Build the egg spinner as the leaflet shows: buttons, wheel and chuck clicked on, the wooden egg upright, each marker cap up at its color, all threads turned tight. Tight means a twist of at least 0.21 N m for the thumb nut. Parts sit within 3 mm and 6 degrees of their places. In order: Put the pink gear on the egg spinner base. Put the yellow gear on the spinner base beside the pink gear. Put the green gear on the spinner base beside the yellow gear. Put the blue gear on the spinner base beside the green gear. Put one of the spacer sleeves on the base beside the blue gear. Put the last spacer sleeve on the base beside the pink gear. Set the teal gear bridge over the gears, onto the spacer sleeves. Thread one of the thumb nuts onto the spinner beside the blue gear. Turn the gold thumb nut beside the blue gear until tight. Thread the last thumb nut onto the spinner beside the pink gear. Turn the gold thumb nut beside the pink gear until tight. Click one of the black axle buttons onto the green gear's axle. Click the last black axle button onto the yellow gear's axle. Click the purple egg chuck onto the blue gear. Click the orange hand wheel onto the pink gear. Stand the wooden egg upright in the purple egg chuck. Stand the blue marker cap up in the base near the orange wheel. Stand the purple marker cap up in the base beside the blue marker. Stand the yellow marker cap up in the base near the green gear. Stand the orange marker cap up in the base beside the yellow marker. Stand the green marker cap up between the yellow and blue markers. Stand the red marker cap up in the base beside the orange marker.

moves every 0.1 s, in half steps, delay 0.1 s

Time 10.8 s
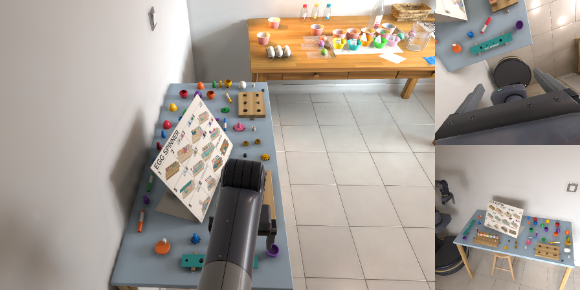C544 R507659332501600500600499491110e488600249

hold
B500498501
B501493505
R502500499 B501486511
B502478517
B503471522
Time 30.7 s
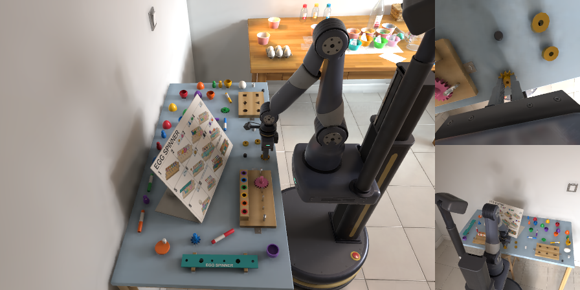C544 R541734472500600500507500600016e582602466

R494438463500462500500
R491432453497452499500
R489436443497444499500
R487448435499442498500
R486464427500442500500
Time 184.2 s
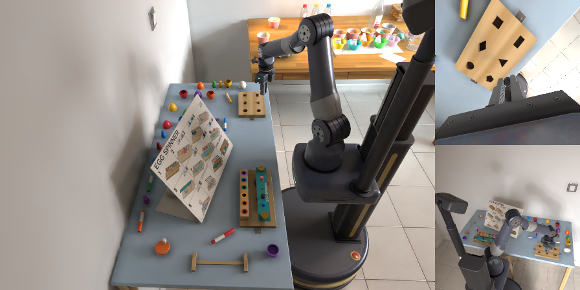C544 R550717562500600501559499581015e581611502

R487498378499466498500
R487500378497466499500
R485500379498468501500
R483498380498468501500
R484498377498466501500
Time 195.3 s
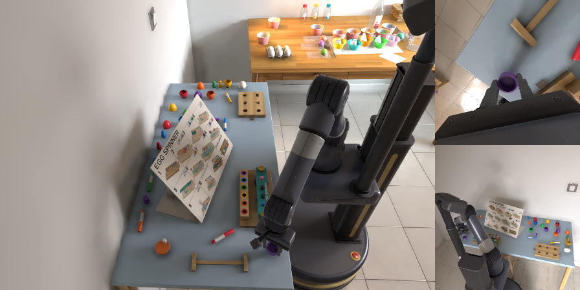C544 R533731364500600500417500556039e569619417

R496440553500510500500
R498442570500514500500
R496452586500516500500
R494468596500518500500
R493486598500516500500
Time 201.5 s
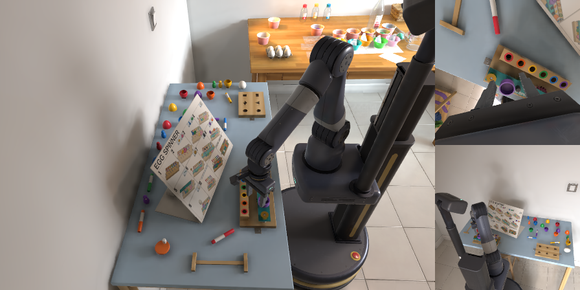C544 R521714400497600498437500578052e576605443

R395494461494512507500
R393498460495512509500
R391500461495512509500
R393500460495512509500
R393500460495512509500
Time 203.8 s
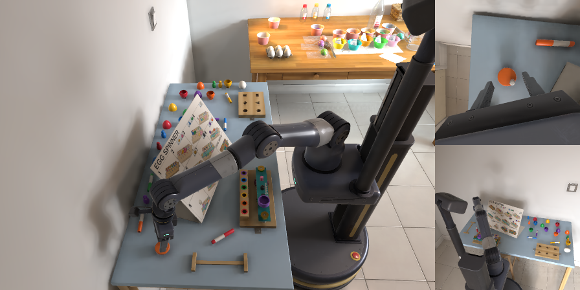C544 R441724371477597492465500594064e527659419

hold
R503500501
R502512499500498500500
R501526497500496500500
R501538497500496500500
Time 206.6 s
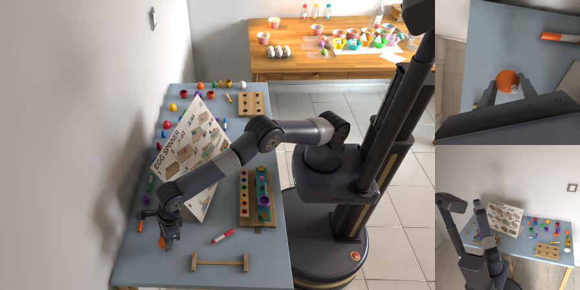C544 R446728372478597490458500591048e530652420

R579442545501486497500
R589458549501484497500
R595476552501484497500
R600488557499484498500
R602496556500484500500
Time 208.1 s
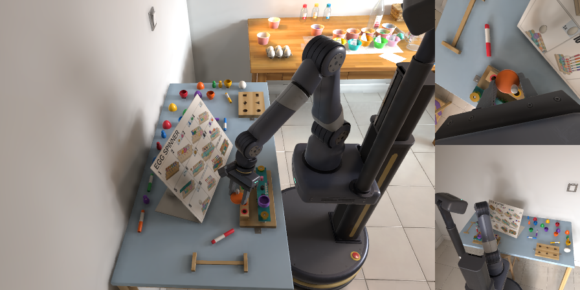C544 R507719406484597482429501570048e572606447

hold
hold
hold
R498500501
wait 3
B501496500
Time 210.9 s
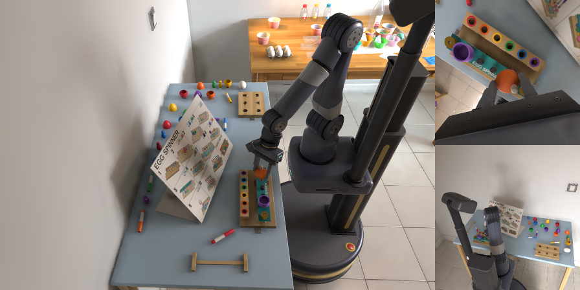C544 R532720434484597482429501570048e591600471

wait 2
R500500500
R500502500498502501500
R500506500
R501508502
R501510502499500498500
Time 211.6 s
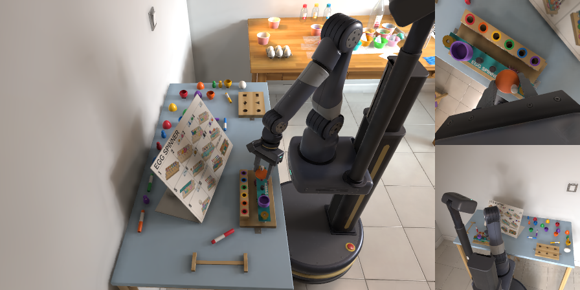C544 R532721434484597482429501571048e590600471

R501510502
R500510500
R500508500
R500508500
R498510501
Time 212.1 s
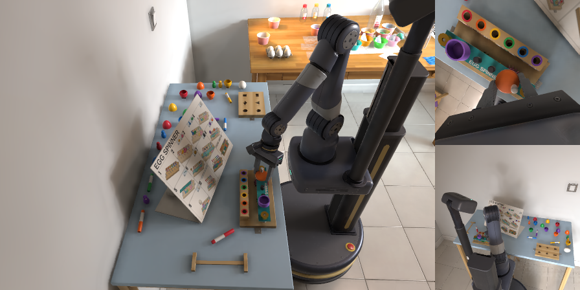C544 R532724434485597482429502571048e588600469

R498510501
R498512501
R498514501
R498516501
R497516499
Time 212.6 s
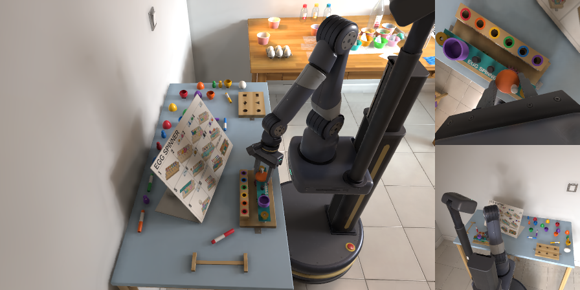C544 R532725434484597482429502571048e587601469

R498500501
hold
hold
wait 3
R499496498
R499494498
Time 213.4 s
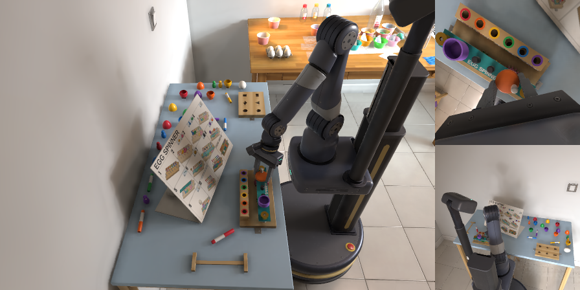C544 R532725434484597482429502571048e587601469

hold
R498494501
hold
hold
hold
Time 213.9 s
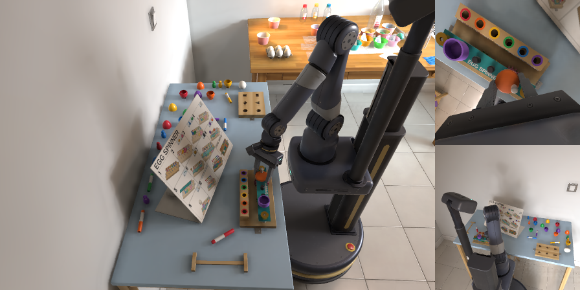C544 R532724434485597482429502571048e587601469

R501500502500500500500
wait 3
R501498502500500500512
hold
hold
R500500500
R501496502
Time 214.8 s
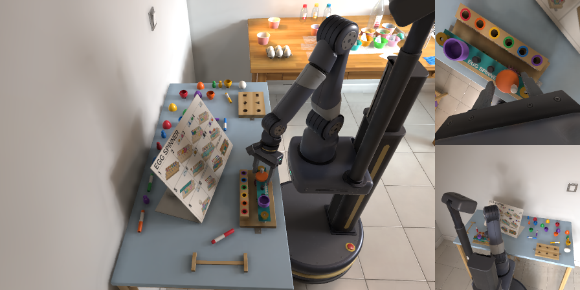C544 R532724434485597482429502571060e587601469

R499484507
R500474518499498503500
R499466536499494503500
R499462558500490500500
R496466581502488499500
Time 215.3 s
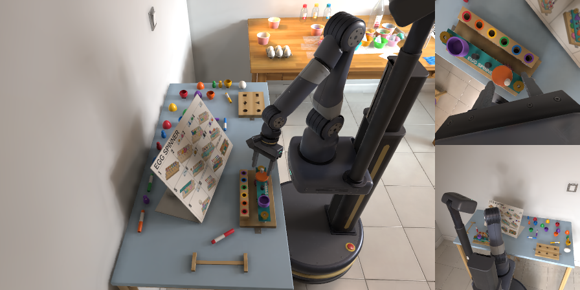C544 R532718440484597481427501568060e593600473

R496476599504488498497
R497488612504486498500
R495496617504486500500
R496502619504486500500
R497502621504484500500
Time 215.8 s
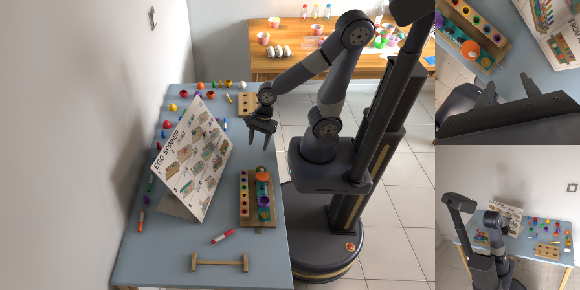C544 R531713468487597481419501559057e601600475

R496502619504486498500
R496502619504486498500
R496502619504486500500
R496502619504486500500
R496502619504484498500
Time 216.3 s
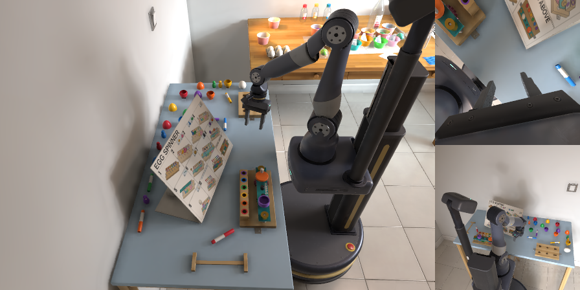C544 R530714500490598481412500547057e592600478

R494502620504484498500
R494502620503486501500
R497502621503486501500
R497502621504486498500
R495502617504486498500
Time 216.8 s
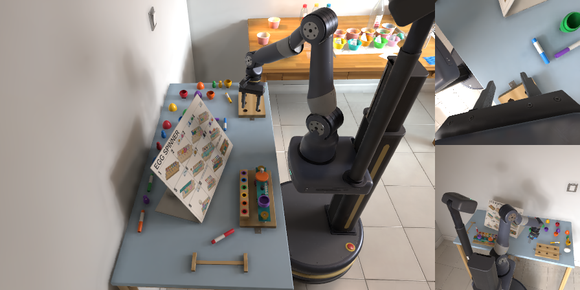C544 R530714533493598481406499534057e580603493

R495504617502484499500
R496504619502484499500
R496502619502486499500
R495500617503486501500
R495502617503486501500
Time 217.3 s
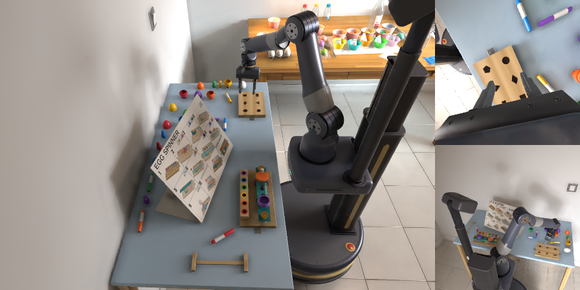C544 R529714565496598481402500520057e572612513

R496502614502486499500
R496504614502486499500
R497510612503486501500
R497520603503486501500
R497532588502486499500
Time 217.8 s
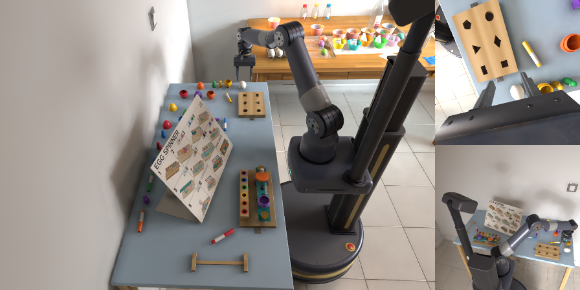C544 R528716597499598482400500506057e566629534

R498538565502490499500
R498538543502494499500
R499528521503496501500
R501516506
R501506502
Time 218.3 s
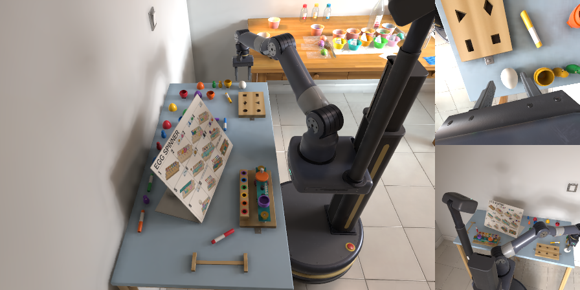C544 R527725610500598483400500499057e563646546

R500500500500500500500
hold
R501498497
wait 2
R500498496
hold
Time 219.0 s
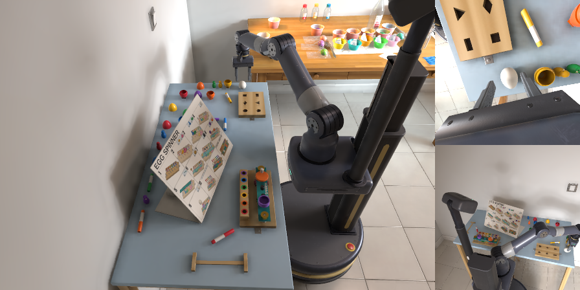C544 R527725610500598483400500499057e563647547

hold
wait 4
R501506497
R501516497500498500500
R499528498
R499536498
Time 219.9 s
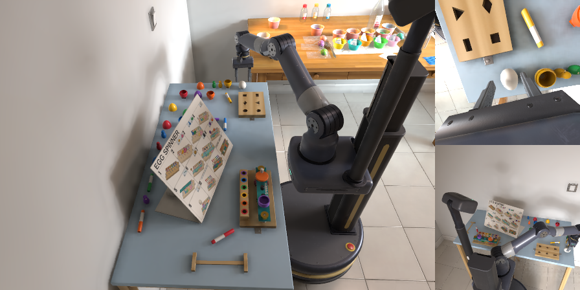C544 R527727610500598483400500498057e563647547

R499538498
R502536499
R502528499
R502514499
R499506498
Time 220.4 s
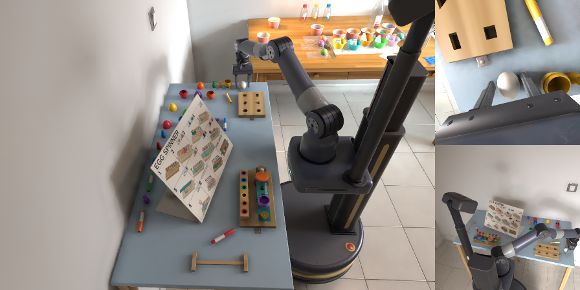C544 R527737610501598482400500498057e562651548

hold
hold
R502498499500500500460
R502498499500500500460
R502498499500500500460
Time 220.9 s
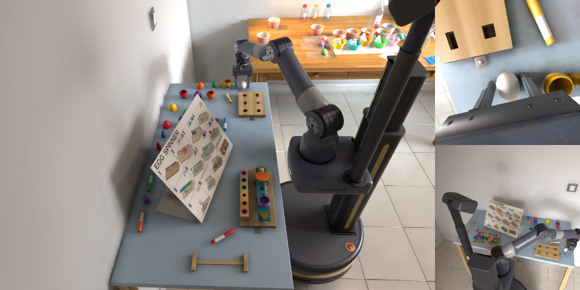C544 R527738610501598483400500498055e561651549

R501498497500500500460
R501498497500500500490
R499498498500500500490
R500498500500500500490
hold
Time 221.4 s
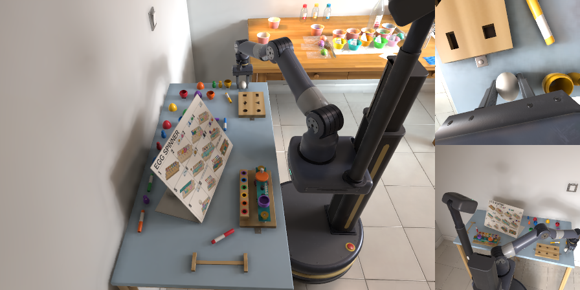C544 R527738610501598482400500498042e561652549

hold
R501498497
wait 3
R502488495502498499500
R501474488503498496500
R503452474502496490500
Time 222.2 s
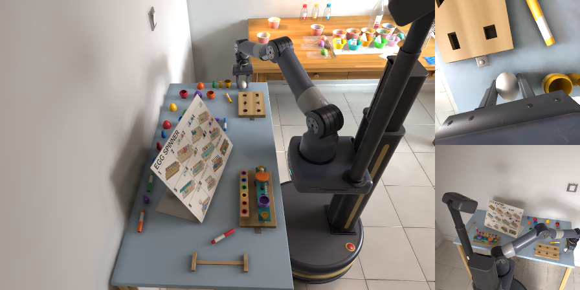C544 R527736609501599483400501497042e561651548

R506436457502494486500
R510422440504494480500
R511418424505492473500
R511430411507490472500
R511450402510488473500
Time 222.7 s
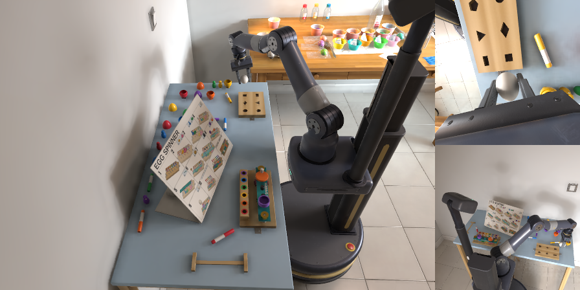C544 R529718595520597488402519491042e560635536

R512468393514488474500
R511484387517486474500
R511492382520486477500
R509496383524486480500
R507496384525484484500
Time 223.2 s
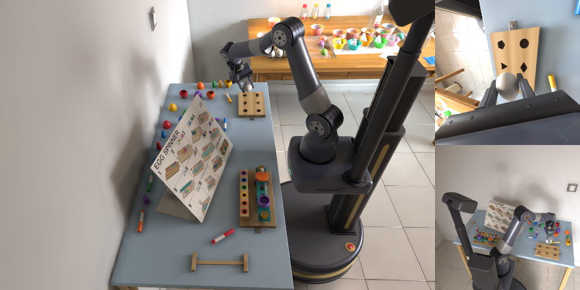C544 R532712565542591507411542485042e560617513

R506496387527482487500
R506496387527482492500
R506496387529482495500
R506496385530480499500
R504496386531480501500
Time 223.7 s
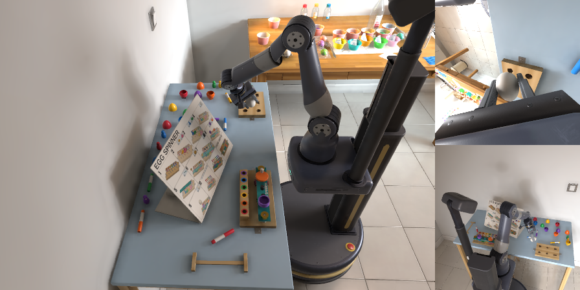C544 R533711533545580539418554484042e563608490

R502496386530478503500
R500496387530476508500
R498496388527476511500
R497496386526476514500
R497498384526474519500
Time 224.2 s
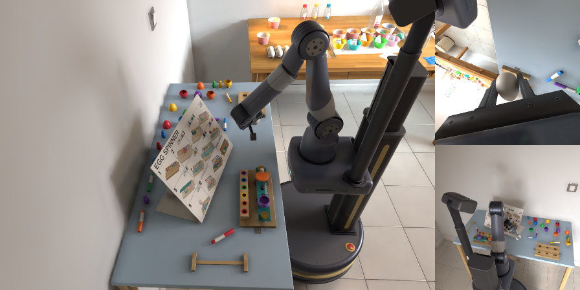C544 R532710501527567570418553481042e568605471

R496498383525472521500
R494496384522470523500
R493496382518468525500
R492496380515466526500
R491498378514466529500
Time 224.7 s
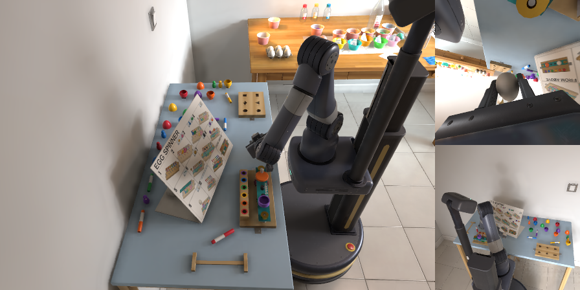C544 R531709469490551585415540466042e569607451

R491498378510464531500
R492496375506462532500
R492498375502462532500
R491502374499460531500
R492508375498458529500
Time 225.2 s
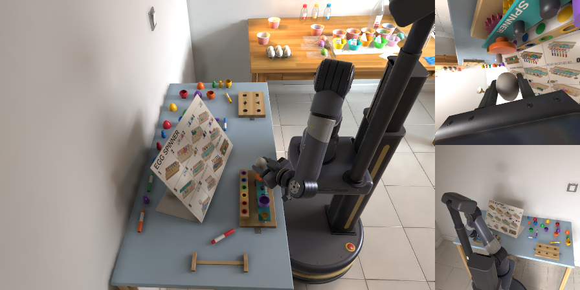C544 R529709434447536577423518439042e577614430

R493512382496460529500
R494518399496466524500
R496522425496474520500
R495520456497484512500
R497514479500492504500
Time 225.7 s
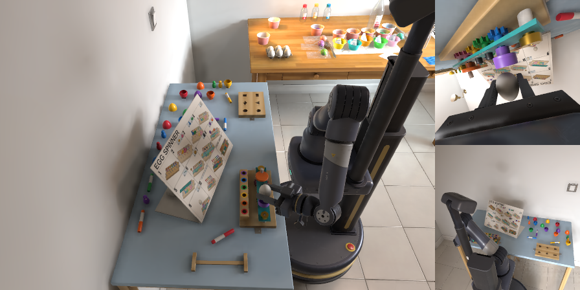C544 R528713408420522555443500418042e584624414

R497506495501498502500
hold
R499500503500500500500
hold
hold
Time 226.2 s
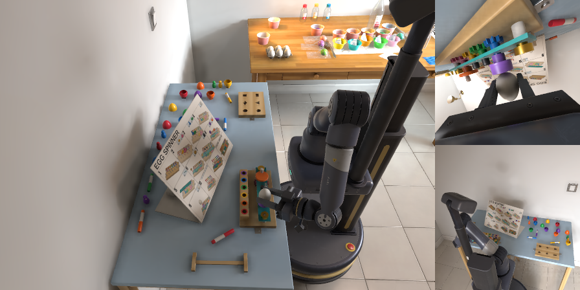C544 R528714406418521554445499417042e584626412

R499502503
R499504503
R499506503
R501506502
R501508502
R501508502
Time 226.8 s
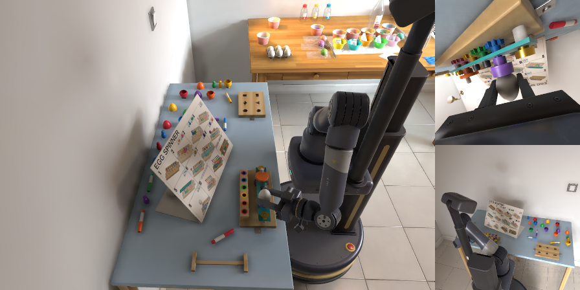C544 R527716406418521554445499417042e584627411

R498508501
R498506501500500500512
hold
hold
R501500502
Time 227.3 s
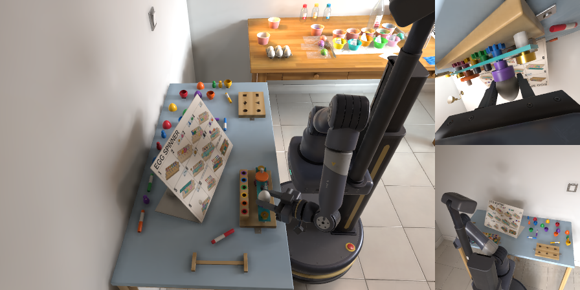C544 R527717406418521554445499417042e583629410

hold
hold
R499498503
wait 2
R501488502
R501476502
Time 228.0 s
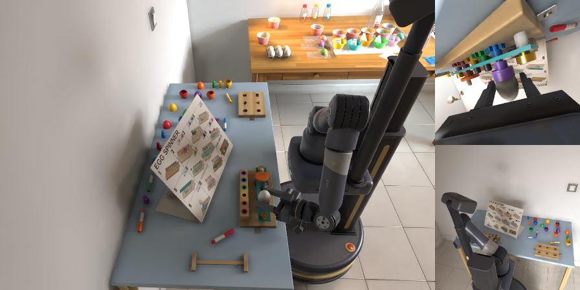C544 R527717406418521554445500417054e583629410

R500460504497504499500
R500444509493510499500
R499432521488520497500
R498428534483530497500
R497440550479542499500
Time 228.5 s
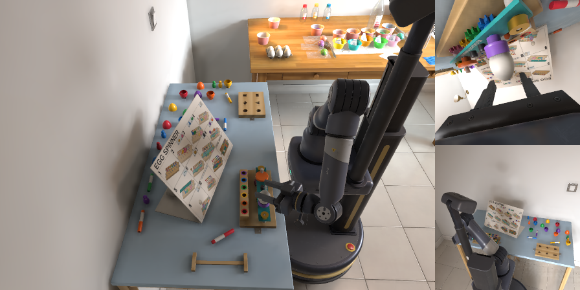C544 R527705408423525559438496421054e584620419

R497454563477554502471
R495470573476558505500
R494486582478558506500
R492496587478558506500
R491502588479560508500
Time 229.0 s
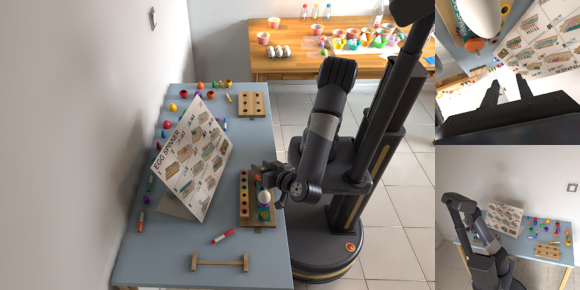C544 R526694426457539581410481461033e578612433

R492502587482560509500
R493502585482558509500
R493504583482558509500
R492504581483560510500
R492502581485560511500
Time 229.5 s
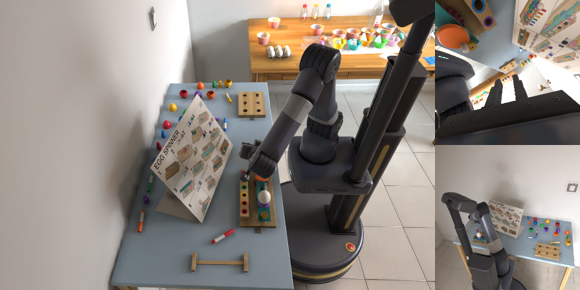C544 R524695449502554584406472520025e569609446

R491502579487558510500
R489502580487560510500
R490502578487560510500
R489502576488560512500
R487502577490560511500
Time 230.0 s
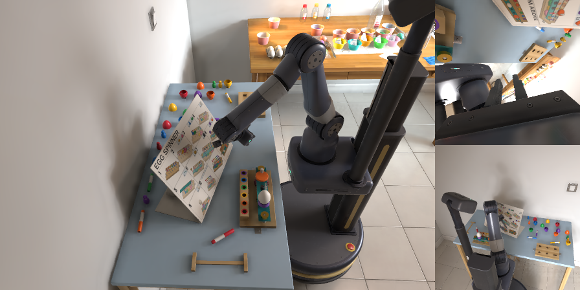C544 R521696471540566564436470571025e561609460

R485502576492560511500
R485502576492560511500
R484502574492560511500
R484502574493560510500
R482502575493560510500
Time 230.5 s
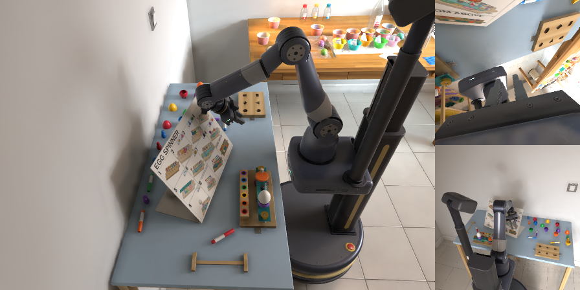C544 R517697492560576527489474596025e555610475

R480502576493560510500
R480500576493560508500
R479500574493562508500
R478500575493562508500
R476502575493560508500
